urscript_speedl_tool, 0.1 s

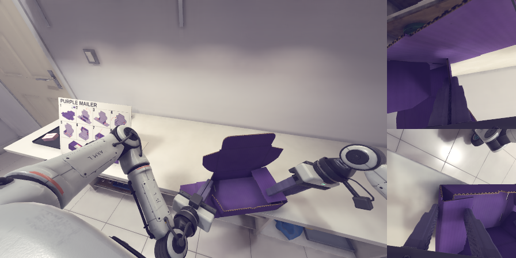R 305 485 237, -40 91 11, -92 -39 -7, 47. L 64 503 283, 45 37 81, -87 -1 49, 2. Base. Head 26 38. Camera 551, 0 62 79, 100 0 0

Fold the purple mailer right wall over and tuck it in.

speedl(in_tool([0.004, 0.019, 0.012, 0.10, 0.02, -0.11]), a=5) # right
rq_move(181) # right
speedl(in_tool([0.000, 0.000, 0.000, 0.00, 0.00, 0.00]), a=5) # left
rq_move(255) # left
set_base([0.000, 0.000, 0.00])
set_head([0.00, 0.00])
